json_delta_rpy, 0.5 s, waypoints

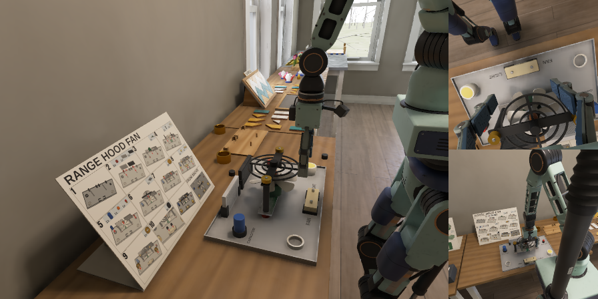R 329 128 144, 0 0 -100, -1 100 0, 110. Base. Camera 269 857 535, 35 -83 -44, -93 -37 -5

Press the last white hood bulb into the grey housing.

{"arm": {"position": {"x": 120.7, "y": -15.7, "z": 24.5}, "rotation": {"roll": -0.2, "pitch": -0.3, "yaw": 0.0}}, "base": {"forward": 0.1, "left": 0.0, "turn_left": 0.0}}
